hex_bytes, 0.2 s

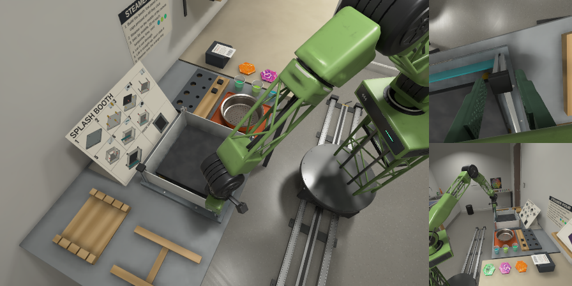R 29 803 265, 0 100 0, -43 0 -90, 42. Base. Camera 938, 1 84 54, 100 -2 0

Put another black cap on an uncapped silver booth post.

7F680478D800800800983800800800
